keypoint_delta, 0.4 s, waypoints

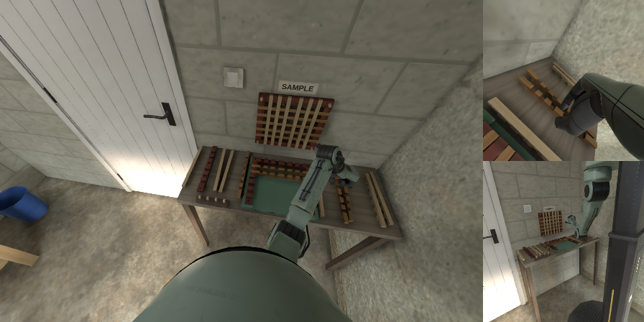R 451 717 483, 3 100 2, 100 -3 2, 8, tips 19 37 148, 21 75 150, 8 53 89, -13 48 80. Base. Head 1 49. Camera 796, 0 76 66, 100 0 0

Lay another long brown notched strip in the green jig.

R531528492496501500505501490t500500500i500500500m500500500r500500500 B500500500 E500501
